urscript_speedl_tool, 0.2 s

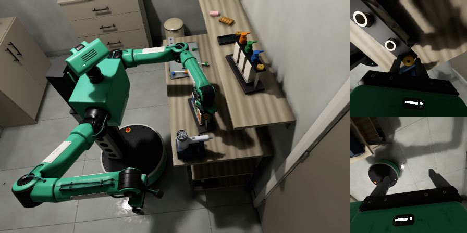R -221 920 234, 0 100 0, -11 0 -99, 110. L 72 1085 728, 0 100 1, 75 0 -66, 39. Base. Camera 1250, -8 82 56, 99 10 0

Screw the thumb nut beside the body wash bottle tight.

speedl(in_tool([0.000, 0.000, 0.000, 0.00, 0.00, 0.00]), a=5) # right
rq_move(0) # right
speedl(in_tool([-0.001, 0.002, -0.002, 0.02, -0.01, -1.97]), a=5) # left
rq_move(165) # left
set_base([0.000, 0.000, 0.00])
